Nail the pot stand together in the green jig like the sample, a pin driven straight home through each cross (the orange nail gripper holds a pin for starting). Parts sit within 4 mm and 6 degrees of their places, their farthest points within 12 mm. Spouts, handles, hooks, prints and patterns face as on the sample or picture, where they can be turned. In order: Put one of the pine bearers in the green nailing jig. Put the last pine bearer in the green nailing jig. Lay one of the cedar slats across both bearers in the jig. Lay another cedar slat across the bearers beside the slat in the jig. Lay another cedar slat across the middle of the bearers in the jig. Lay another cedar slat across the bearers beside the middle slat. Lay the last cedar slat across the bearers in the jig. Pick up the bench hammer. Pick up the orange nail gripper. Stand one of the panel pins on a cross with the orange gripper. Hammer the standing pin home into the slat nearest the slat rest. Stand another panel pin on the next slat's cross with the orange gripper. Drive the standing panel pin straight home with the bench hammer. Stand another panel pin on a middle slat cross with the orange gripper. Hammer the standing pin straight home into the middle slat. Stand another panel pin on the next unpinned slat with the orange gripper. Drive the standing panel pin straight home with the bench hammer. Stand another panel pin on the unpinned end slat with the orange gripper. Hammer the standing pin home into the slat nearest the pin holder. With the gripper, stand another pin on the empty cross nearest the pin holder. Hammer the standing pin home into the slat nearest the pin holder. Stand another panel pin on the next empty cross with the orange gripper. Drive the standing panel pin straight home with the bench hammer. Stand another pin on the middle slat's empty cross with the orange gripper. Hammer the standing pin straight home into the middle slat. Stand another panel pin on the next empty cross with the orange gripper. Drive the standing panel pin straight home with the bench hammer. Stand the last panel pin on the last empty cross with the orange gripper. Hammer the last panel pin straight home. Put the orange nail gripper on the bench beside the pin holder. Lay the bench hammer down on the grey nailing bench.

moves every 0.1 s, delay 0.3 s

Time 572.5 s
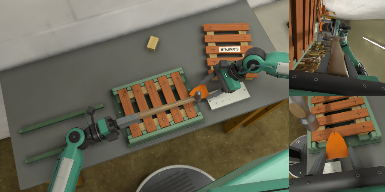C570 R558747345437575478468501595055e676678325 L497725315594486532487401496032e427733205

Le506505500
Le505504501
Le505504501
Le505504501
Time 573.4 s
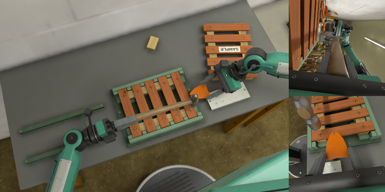C570 R559747345437575478468501595055e676678325 L494730314594492533492400498032e425732204

L513467499505500487500e517512505
L494545497496501512500e491494498
L479607492489501531500e475481493
L491527496497500507500e494495497
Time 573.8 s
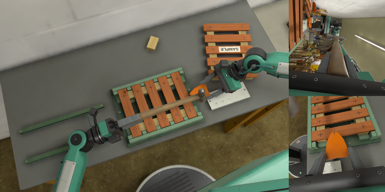C570 R559747345437575478468501595055e676678325 L500718312592476532477403493032e431736203

L513418504510500473500e524518506
L508475500503500494500e504504502
L486575492493501521500e486489495
L493526496497500507500e494496497
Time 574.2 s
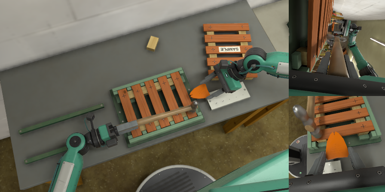C570 R558747345437575478468501595055e676678325 L496736312594493533493400499032e427733202

L511418505509500474500e521516507
L505476500503500494500e504503502
L486575492493501521500e486489495
L494525496497500507500e494496497
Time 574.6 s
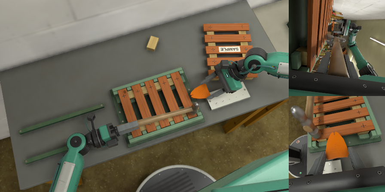C570 R559747345437575478468501595055e677678325 L497736312594494532494400499032e427733202

L512418504509500474500e522517506
L506476500502500494500e504503502
L486575492493500520500e486489495
L494524497498500506500e495496498
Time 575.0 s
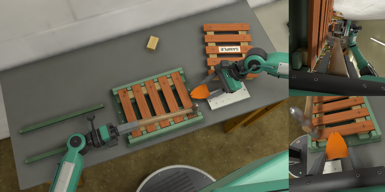C570 R559747345437575478468501595055e677678325 L497736312594494532494400498033e427733202

L512416505510500473500e523517507
L505471500503500493500e505504502
L484575491492501521500e486489494
L487543493495500512500e489492495
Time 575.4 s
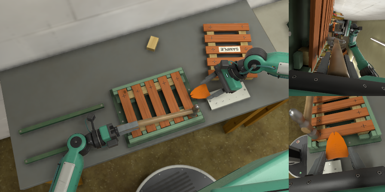C570 R559747345437575478468501595055e677678325 L497737312594494533494400499033e427733202

L502448501507500482500e512509501
L504453500505500487500e507505500
L493501495500501499500e500500497
L490520495498500504500e496497496
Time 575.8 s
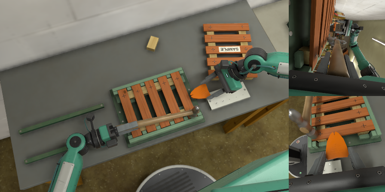C570 R559747345437575478468501595055e677678325 L496739311595497532497400499032e426732202

Le502502499
Le506505500
Le505505500
Le505504500
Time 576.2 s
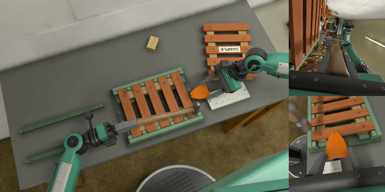C570 R559747345437575478468501595055e676678325 L495732311594493532494400498032e425731201

L500498499e505503500
Le505503500
Le504504500
L503487504502500494500e508508506
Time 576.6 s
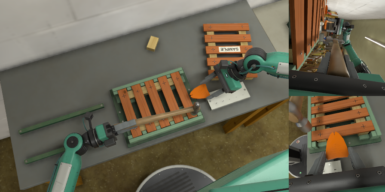C570 R559747345437575478468501595055e676678325 L495732311594492532492400498032e425731201

L508468515503500487500e516513516
L513454518505500482500e522517521
L515451512506500482500e523517517
L504501502500500499500e504504505
